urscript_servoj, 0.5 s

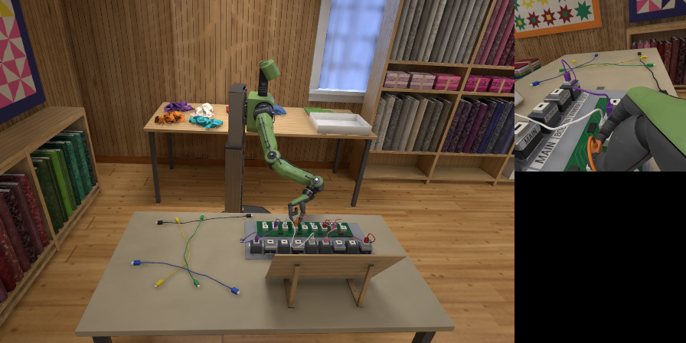R joints 18 60 52 -98 152, 278 -788 898, 2 -67 -74, -99 -10 7, 4, tips 15 34 124, 16 61 125, 6 45 63, -11 43 55. Torso joints 666. Base. Camera 120 -1997 1801, -3 88 -47, 100 7 6
servoj([0.3174, 1.0469, 0.9023, -1.7147, 2.6546])
rq_move(244)
set_thumb([0.015, 0.034, 0.124])
set_index([0.016, 0.061, 0.125])
set_middle([0.006, 0.045, 0.063])
set_ring([-0.011, 0.043, 0.055])
set_torso([0.666])
set_base([0.000, 0.000, 0.0000])

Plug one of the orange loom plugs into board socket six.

servoj([0.3139, 1.0411, 0.9067, -1.7207, 2.6592])
rq_move(255)
set_thumb([0.017, 0.050, 0.119])
set_index([0.018, 0.045, 0.120])
set_middle([0.006, 0.044, 0.063])
set_base([0.000, 0.000, 0.0006])
